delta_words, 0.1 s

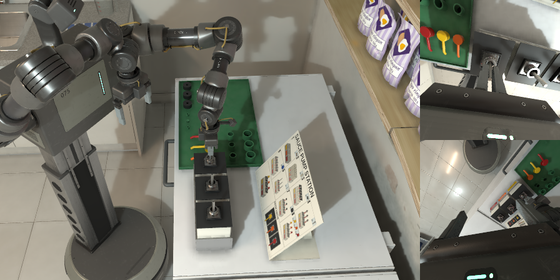R -235 892 944, 0 100 0, 58 0 82, 110. L 4 1197 1037, 0 100 0, 5 0 -100, 9. Base. Camera 1434, 0 74 67, 100 0 0

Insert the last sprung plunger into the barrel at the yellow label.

R left 1 L left 1 down 13 tipaway 0 close 3 B500500500
